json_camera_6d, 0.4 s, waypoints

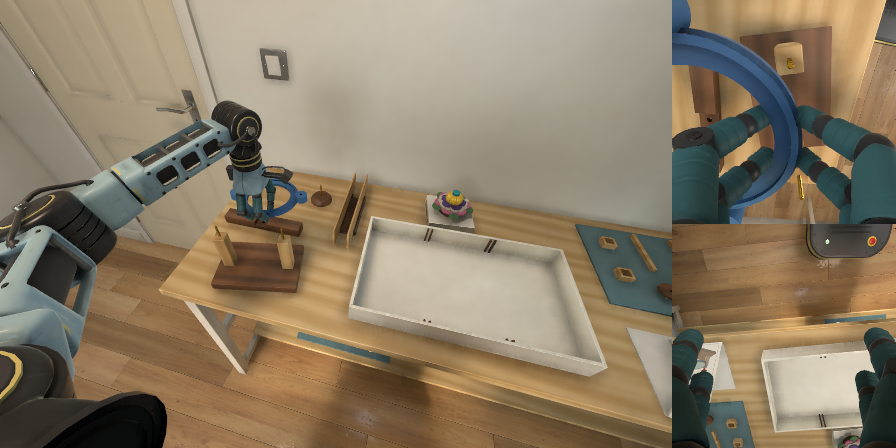R 426 191 247, 0 70 72, -94 -25 24, 112, tips 19 -66 131, 19 66 131, -19 66 131, -19 -66 131. L -180 -28 672, 0 70 72, -17 70 -69, 13, tips 19 14 130, 19 -15 131, -19 -14 130, -19 15 130. Base. Head 20 46. Camera 681, 0 -70 -72
{"right": {"position": [0.426, 0.191, 0.247], "rotation": [-0.342, 0.673, -0.656, -0.940, -0.245, 0.238], "gripper": 0.112, "thumb": [0.019, -0.066, 0.131], "index": [0.019, 0.066, 0.131], "middle": [-0.019, 0.066, 0.131], "ring": [-0.019, -0.066, 0.131]}, "left": {"position": [-0.180, -0.028, 0.672], "rotation": [0.985, 0.122, -0.122, -0.173, 0.705, -0.688], "gripper": 0.013, "thumb": [0.019, 0.014, 0.130], "index": [0.019, -0.015, 0.131], "middle": [-0.019, -0.014, 0.130], "ring": [-0.019, 0.015, 0.130]}, "base": [0.000, 0.000, 0.000], "head": [0.350, 0.798]}

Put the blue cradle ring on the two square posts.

{"right": {"position": [0.425, 0.191, 0.247], "rotation": [-0.342, 0.673, -0.655, -0.940, -0.245, 0.238], "gripper": 0.112, "thumb": [0.019, -0.066, 0.131], "index": [0.019, 0.066, 0.131], "middle": [-0.019, 0.066, 0.131], "ring": [-0.019, -0.066, 0.131]}, "left": {"position": [-0.223, 0.032, 0.646], "rotation": [0.987, 0.121, -0.110, -0.163, 0.725, -0.669], "gripper": 0.000, "thumb": [0.018, -0.013, 0.115], "index": [0.020, 0.028, 0.098], "middle": [-0.018, 0.027, 0.099], "ring": [-0.018, -0.026, 0.100]}, "base": [0.000, 0.000, 0.000], "head": [0.348, 0.799]}
